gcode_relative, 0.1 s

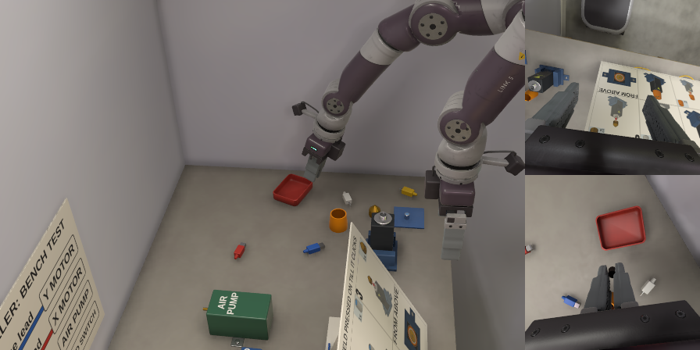R 604 -285 103, 28 -5 -96, -41 -91 -8, 11. L 336 99 298, 0 0 -100, 0 100 0, 94. Base. Camera 459 957 1088, 16 -77 -62, -99 -15 -7

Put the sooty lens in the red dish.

T1 G91 G1 X11.5 Y-10.5 Z-12.2 A-0.3 B-0.9 C-0.7 S7.8
T2 G91 G1 X0.3 Y-0.3 Z-0.1
